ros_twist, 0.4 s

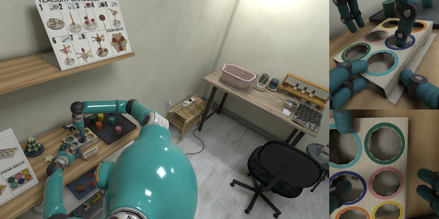R 484 -371 842, 14 -10 -99, 84 -51 17, 84, tips 0 -51 145, 12 50 146, -12 50 146. L 465 -282 822, 14 -91 -39, -97 -5 -23, 40, tips 0 29 146, 12 -28 146, -12 -27 147. Base. Camera -23 463 1807, 2 -80 -60, -97 -16 17

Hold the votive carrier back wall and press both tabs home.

right_twist: {linear: {x: -0.001, y: 0.000, z: 0.086}, angular: {x: 0.00, y: 0.00, z: 0.00}}
right_gripper: {position: 0.083}
right_thumb: {thumb_x: 0.000, thumb_y: 0.000, thumb_z: 0.000}
right_index: {index_x: 0.000, index_y: 0.000, index_z: 0.000}
right_middle: {middle_x: 0.000, middle_y: 0.000, middle_z: 0.000}
left_twist: {linear: {x: 0.002, y: 0.014, z: 0.013}, angular: {x: 0.00, y: 0.00, z: 0.00}}
left_gripper: {position: 0.039}
left_thumb: {thumb_x: 0.000, thumb_y: 0.000, thumb_z: 0.000}
left_index: {index_x: 0.000, index_y: 0.000, index_z: 0.000}
left_middle: {middle_x: 0.000, middle_y: 0.000, middle_z: 0.000}
cmd_vel: {linear: {x: 0.000, y: 0.000}, angular: {z: 0.000}}
